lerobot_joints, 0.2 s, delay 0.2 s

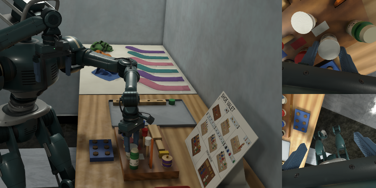R joints 123 30 -83 91 -59 112 -105, 397 -117 399, 0 0 -100, -10 -100 0, 110. L joints 87 21 -93 68 -95 83 54, 582 120 87, 8 1 -100, 12 -99 0, 47. Torso joints 357. Base. Camera 1449 -822 859, -61 69 -39, 73 68 5
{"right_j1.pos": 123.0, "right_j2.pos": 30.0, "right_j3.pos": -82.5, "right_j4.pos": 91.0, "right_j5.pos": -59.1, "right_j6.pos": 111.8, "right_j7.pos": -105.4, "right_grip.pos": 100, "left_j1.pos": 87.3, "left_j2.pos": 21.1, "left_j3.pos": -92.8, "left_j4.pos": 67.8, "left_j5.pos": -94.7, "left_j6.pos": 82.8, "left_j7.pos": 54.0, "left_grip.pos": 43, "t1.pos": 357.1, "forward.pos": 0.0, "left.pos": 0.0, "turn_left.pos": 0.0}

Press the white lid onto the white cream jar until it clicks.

{"right_j1.pos": 123.0, "right_j2.pos": 30.0, "right_j3.pos": -82.5, "right_j4.pos": 91.0, "right_j5.pos": -59.1, "right_j6.pos": 111.8, "right_j7.pos": -105.4, "right_grip.pos": 100, "left_j1.pos": 86.3, "left_j2.pos": 20.5, "left_j3.pos": -93.2, "left_j4.pos": 66.5, "left_j5.pos": -95.1, "left_j6.pos": 82.1, "left_j7.pos": 53.9, "left_grip.pos": 34, "t1.pos": 357.1, "forward.pos": -0.1, "left.pos": 0.0, "turn_left.pos": 0.0}
